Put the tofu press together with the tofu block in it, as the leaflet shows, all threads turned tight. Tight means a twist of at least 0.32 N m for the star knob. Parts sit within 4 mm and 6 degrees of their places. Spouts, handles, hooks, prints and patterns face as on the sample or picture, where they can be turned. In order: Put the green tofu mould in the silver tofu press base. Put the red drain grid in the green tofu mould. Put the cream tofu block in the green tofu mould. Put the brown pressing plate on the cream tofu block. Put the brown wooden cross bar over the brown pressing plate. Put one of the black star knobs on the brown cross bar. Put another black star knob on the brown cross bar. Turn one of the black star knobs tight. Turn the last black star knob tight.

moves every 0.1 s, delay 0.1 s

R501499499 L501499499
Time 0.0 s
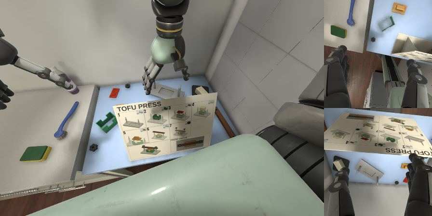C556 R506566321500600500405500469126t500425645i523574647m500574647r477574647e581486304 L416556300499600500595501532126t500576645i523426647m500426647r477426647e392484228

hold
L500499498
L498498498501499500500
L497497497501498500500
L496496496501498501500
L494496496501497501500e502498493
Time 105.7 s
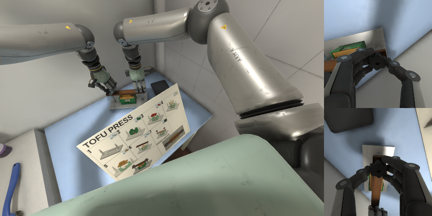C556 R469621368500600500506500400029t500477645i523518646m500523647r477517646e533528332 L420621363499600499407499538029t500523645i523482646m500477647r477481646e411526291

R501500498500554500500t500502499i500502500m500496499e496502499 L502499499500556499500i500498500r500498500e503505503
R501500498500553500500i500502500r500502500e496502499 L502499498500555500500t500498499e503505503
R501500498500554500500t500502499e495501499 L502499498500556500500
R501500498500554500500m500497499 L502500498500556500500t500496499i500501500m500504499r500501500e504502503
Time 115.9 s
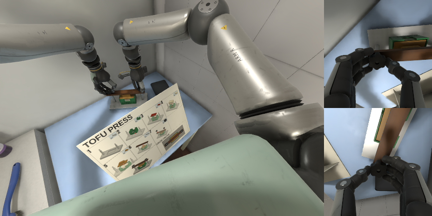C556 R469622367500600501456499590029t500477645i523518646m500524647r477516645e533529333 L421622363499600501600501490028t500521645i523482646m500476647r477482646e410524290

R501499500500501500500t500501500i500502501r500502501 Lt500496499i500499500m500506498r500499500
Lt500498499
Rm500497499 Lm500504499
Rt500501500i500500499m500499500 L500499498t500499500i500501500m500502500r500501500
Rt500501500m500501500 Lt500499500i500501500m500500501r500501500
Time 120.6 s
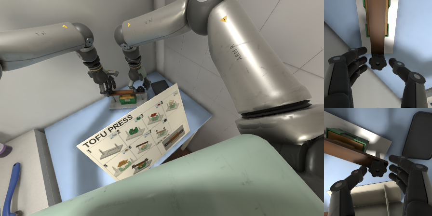C556 R469622368500600501574499567048t500466645i523532646m500532646r477532646e530521329 L421622363499600500518500402048t500533645i523468647m500468647r477468646e408532291

R501499499500482500500 L500499498500482500500
R501499498500494500500
hold
R501499499
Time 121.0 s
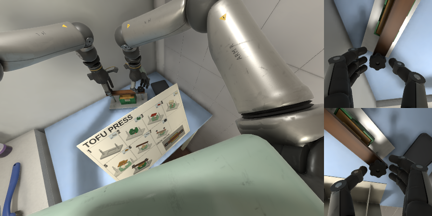C556 R469622367501600501556499583048t500466645i523532646m500532646r477532646e529519328 L421622363499600500540501408048t500533645i523468647m500468647r477468646e408532291

Rt500501500i500499500m500499500r500498500 Lt500498500i500502500m500502500r500501500
R501499499500500501500t500505500i500495500m500495500r500495500 Lt500495500i500505500m500505500r500505500
L499499498500499500500
Ri500495500m500495500r500495500 Lt500495500i500505500m500505500
Rt500505500i500495500m500495500r500495500 L500499498500500500500t500495500i500505500m500505500r500504500
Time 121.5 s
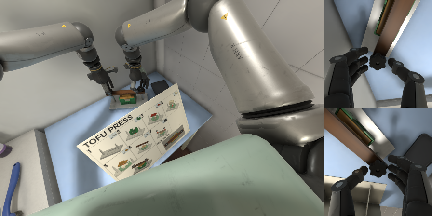C556 R469622368500600501556500583042t500469645i523529646m500529646r477528646e530519328 L421622363499600500540500409041t500531645i523471647m500472647r477472646e408532291

Rt500505500i500495500m500495500r500495500 Lt500495500i500505500m500505500r500504500
R501500499500502500500i500495500m500495500r500495500 L500499498500502500500t500495500i500505500m500505500r500504500
R501500499500513500500t500505500i500495500m500495500r500495500 L500499498500509500500t500495500i500505500m500505500r500504500
R501499499500526500500t500505500i500495500m500495500r500495500 L501500498500518500500t500498500i500505500m500499500r500504500
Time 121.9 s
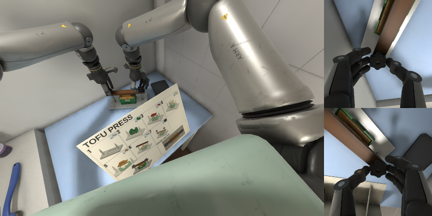C556 R469622368500600501559500581032t500474645i523523646m500524646r477522646e530520329 L420622363499600500538500407031t500525645i523477647m500476647r477476646e408531291

R501499499500539500500t500499500i500495500m500501500r500495500 L501500499500528500500t500500499i500505500m500499500r500504501
R501499499500549500500t500499500i500495500m500501500r500495500 L501500499500535500500t500501500i500505500r500504501
R501500499500553500500i500495500r500495500 L501499499501537500500i500505500r500505500
R501499499500555500500i500495500r500495500 L501499499501539500500i500505500r500506500e506491500
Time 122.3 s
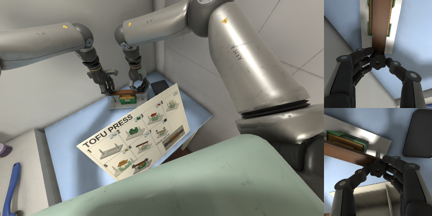C556 R469622368500600501591500541033t500474645i523518646m500525647r477518646e531523331 L420622363499600500503500400033t500525645i523482647m500475647r477480647e409530291

R501499499500555500500i500495500r500495500 L500499498500539501500i500505500r500506500
R502500499500555500500i500495500r500495500e499510503 L501499498500538501500i500505500r500506500e507498502
R502500499500556500500i500495500r500495500e498506501 L501499498500539500500i500506500r500506500
R501499499500554500500i500495500r500495500e497503500 L501499498500538500500i500500499r500506500e503504503
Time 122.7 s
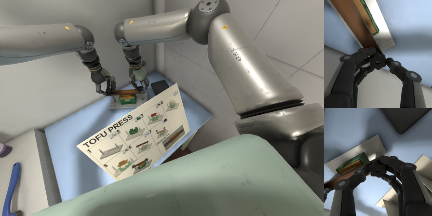C556 R469622367500600500592501461034t500473645i523512647m500525647r477512647e533528333 L420622363498600500447500415034t500526645i523487647m500474647r477486647e410526291

R501499499500554500500i500495500r500498500e496500499 L501499498500538500500i500499499r500506499
R501500499500553500500i500495500r500500499 L500500498500538500500r500506499e503504503
R501500499500545500500t500507498i500498499m500496499r500496498e496501499 L500499498500539500500t500486496i500509498m500508498r500506498e503505503
R501500499500534500500t500520493i500492496m500489497r500488495 L500499499500537500500t500476490i500514495m500514495r500509495
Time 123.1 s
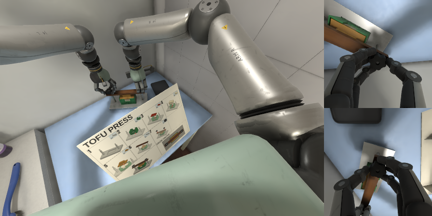C556 R469622368500600501536501407034t500473645i523507647m500525647r477511647e533529333 L420622363499600500410499457035t500526645i523487646m500474647r477492647e410526291

R501498499500523500500t500532486i500487492m500483494r500481492 L501499498500531500500t500473489i500515495m500516495r500510495e504502503
R501498499500516500500t500531485i500485492m500482494r500481491 L501499498500524500500m500516495r500511494
R501498498501510500500t500525489i500488494m500486496r500484493 L501498499500518500500r500512495e502507503
R502498498501506500500e496497498 L501498499500513501500t500477490i500510496r500513494
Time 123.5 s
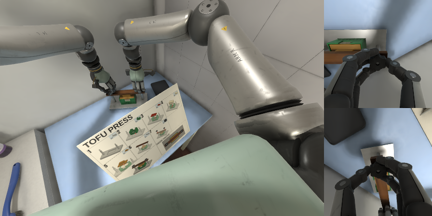C556 R469622367500600500498500400027t500477644i523506645m500522646r477508646e533530333 L420622362499600500400499502029t500522644i523493646m500476646r477492646e410526290

R502498498500503500500t500527488i500486493m500485495r500484493 L501498499500509500500t500475489m500516495r500514493
Rt500530485i500484492m500483494r500482492 L501498499501507500500t500472487i500512495m500518495r500516493
Rt500531484i500483491m500482493r500482491 Lt500469485i500514494m500520494r500517492
Rm500482494 Lt500468483i500515493m500521493r500518491
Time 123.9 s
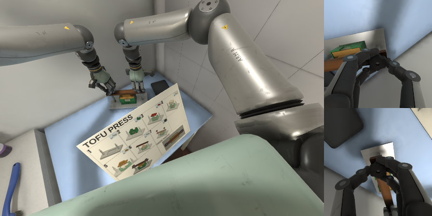C556 R469622367500600501492501400026t500477644i523506645m500522646r477508646e533528332 L420622362499600500402499518028t500522644i523493646m500476646r477492646e410526290

Rr500482491
Li500514493
R502498499500501500500 L502498499500501501500
R502498499500506500500 L502498499500506501500
R502498498500512500500 L502498499500512500500
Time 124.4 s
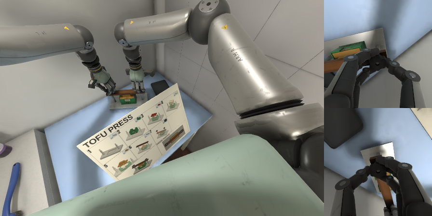C556 R469622367500600500491500400026t500478644i523505645m500522646r477508646e533528333 L420622362499600500402499520028t500522644i523494645m500476646r477493646e410526290

R502498498501519500500e496500499 L502498499500519500500e503504503
R502498499501524500500 L502498499500524501500
R501498499500526500500 L502498498500526501500
R501498499500525500500e496501499 L502498498500525500500e503503501
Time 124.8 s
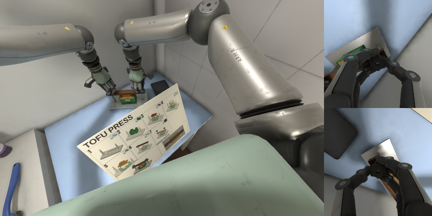C556 R469622367500600501462501407026t500478644i523505645m500522646r477508646e534529333 L420622363499600500412499548028t500522644i523494645m500476646r477493646e410526290

R501498499501522500500e495496497 L502498498500522500500
R501498499501517500500 L501498498500517500500
R501498499500514500500 L502498497500514501500e503505503
R501498499500513500500 L502498497501513501500
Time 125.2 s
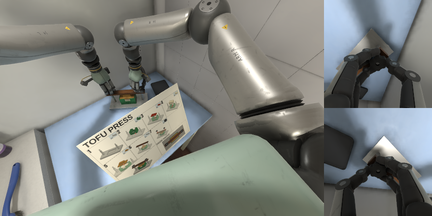C556 R469622367500600501437500422026t500478644i523505645m500522646r477508646e533528333 L420622363499600500429500571028t500522644i523495645m500476646r477493646e411526290

R501498499501510500500 L502498497500510500500t500469484i500511495
R501498499501507500500 L502498497500507500500i500506497m500522492r500518491
L502498497500504500500i500503499m500523492
R501498499500503500500
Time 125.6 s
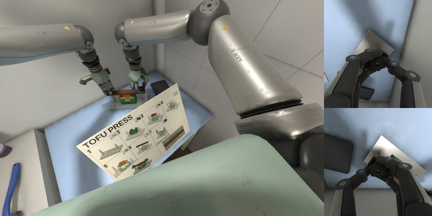C556 R469622367500600501429500430026t500478644i523505645m500522646r477508646e534529333 L420622363499600500438499579028t500522644i523500643m500475646r477493646e410526290

hold
hold
R500498500501507500500e495499498 L502498497500510501500
R500498500501513500500e494496497 L502498497500518501500
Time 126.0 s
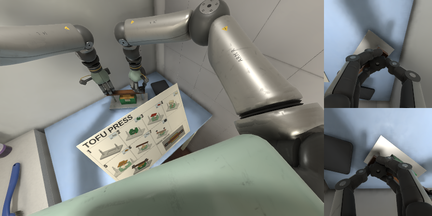C556 R469622367500600500426500433026t500478644i523505645m500522646r477508646e534529333 L420622363499600500442499582028t500522644i523500643m500475647r477493646e410526290

R500498500501520500500 L502498496500522500500e501505502
R500498500500525500500t500531485i500484492m500481493 L502498496500522500500i500502499e500506502
R500498500500528500500e495502499 L501498496500519500500
R500498500501527500500 L502498496500515500500
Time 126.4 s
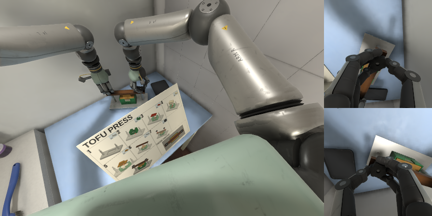C556 R469622367500600500408500460027t500477644i523505645m500522646r477508646e533529332 L420622363499600500467499594029t500522644i523499644m500475647r477494646e410527290

R500498500501523500500 L502498496500511500500
R501498500501519500500i500486493 L502498496500509500500
R500498500501516500500e495502499
R500498500500515500500i500485492m500476491r500488494
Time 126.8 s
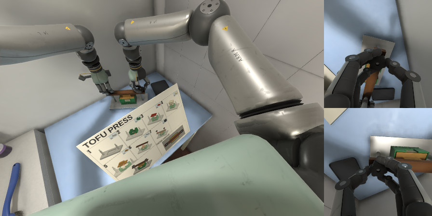C556 R469622367500600501402500482030t500477644i523505645m500525647r477501643e534529333 L420622363499600500476500597030t500522644i523499644m500475647r477494646e410526290

R500498500500512500500t500531484i500486493m500474490r500499500e494498497
R499498500501509500500t500532484i500485492m500472490r500506504
R498498501501506500500i500485492m500471489r500510506
hold
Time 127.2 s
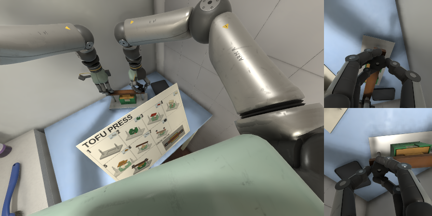C556 R469622367500600501400500496032t500477644i523504645m500528647r477493640e533528332 L420622363499600500476499597030t500523644i523499644m500475647r477494646e410526291

hold
R500499500500501501500t500517494i500492497m500484496r500505503 L502499497500502500500t500483493i500501499m500513496r500508496
R501499499t500499500i500500501m500499500r500500499 L501499498500501500500t500501500i500501500m500501500r500501500
Ri500501500m500500501r500501500 Li500499500m500499500r500499500
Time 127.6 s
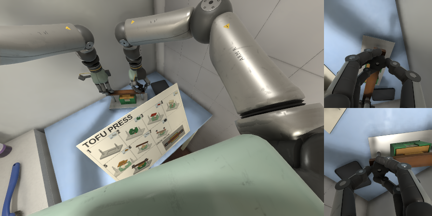C556 R469622367499600501400499496034t500477644i523505646m500529647r477494640e535528333 L420622363499600500476500597031t500523644i523498644m500474647r477494646e411526291

Rt500499500m500500499
Ri500501499r500502501 Lt500499500i500498500m500499500r500498500
R501498499t500499500i500502499m500500499r500503501 L501497498t500500499i500498500m500499500
R501491499t500495500i500507500m500504500r500509502 L502490496t500504500i500493501m500496500r500493500
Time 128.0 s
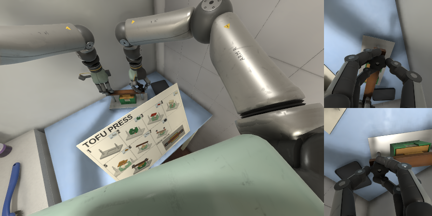C556 R469622367499600501400499497037t500475644i523505646m500530647r477493639e534528333 L420622363499600500477499597035t500526645i523497644m500473647r477494646e411526291

R500482499500499500500t500490500i500516500m500507500r500519505 L503480492t500509500i500482502m500492500r500484500
R500470499500500500500t500487501i500520500m500511500r500529506e494481492 L505468485500502499500t500514500i500475501m500489499r500480499
R501463498499501500500t500487500i500531500m500511499r500536505e492475489 L506462479t500516500i500469501m500489500r500470499
R501463497t500487500i500524500m500511499r500527503e493477489 L507464477500502500500t500514500m500489500r500478500
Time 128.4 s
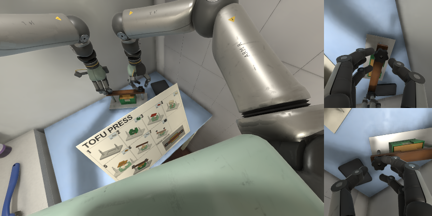C556 R469611367499600500400499497058t500464645i523524646m500540647r477519645e534520330 L422611358499600500479499598056t500537645i523475646m500463647r477475646e407518286

R500468498499501500500t500487500i500518501m500510500r500522501e493484491 L506469479499502500500t500512500i500483501m500489500r500483501
R500476500t500490500i500510501m500508500r500514501e493489492 L505476485499502499500i500491501m500491500r500491501
R501483500t500494500i500505501m500504500e494491493 L504484490m500495500
R501491499t500498500m500501500e495495496 L503492494t500501500m500499500
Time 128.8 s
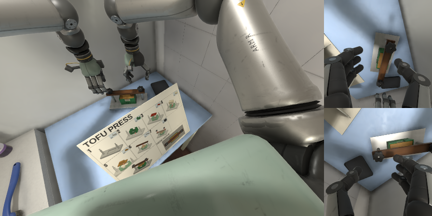C556 R469601368499600500400499498078t500454645i523542646m500549647r477540647e533515328 L423601352500600500481500598076t500547645i523459647m500453647r477458646e405512281

Rt500501500m500498500 Lt500499500m500501500
Rt500502500 Lt500498500m500502500
Rt500503500m500497500 Lt500497500m500503500
Rm500497500 Lm500504500
Rm500497500
Rm500496500
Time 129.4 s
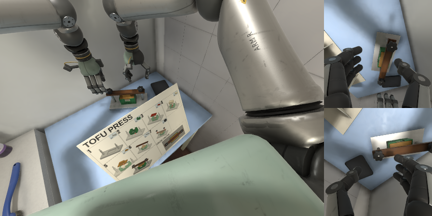C556 R469600367500600500400500498074t500455645i523543647m500547647r477543647e533513326 L424600351500600500481500598073t500545645i523458647m500455647r477457647e404511280

R502499498
hold
hold
hold
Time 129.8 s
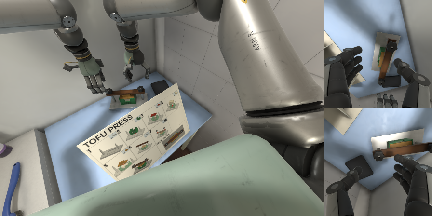C556 R470599367500600500400500498070t500455645i523543647m500544647r477543647e533513327 L424600351500600500481500598071t500545645i523458647m500456647r477457647e404511280

hold
hold
hold
hold
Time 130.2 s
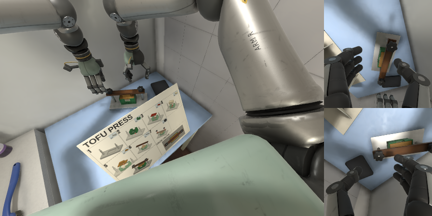C556 R470599367500600500400500498070t500455645i523543647m500544647r477543647e533513326 L424600351500600500481500598071t500545645i523458647m500456647r477457647e404511280

hold
hold
hold
hold
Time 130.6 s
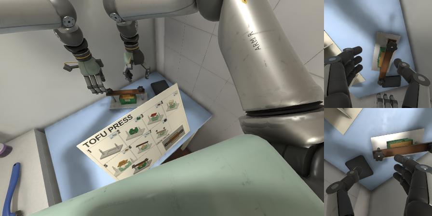C556 R470599367500600500400500498070t500455645i523543647m500544647r477543647e533513326 L424600351500600500481500598071t500545645i523458647m500456647r477457647e404511280

done
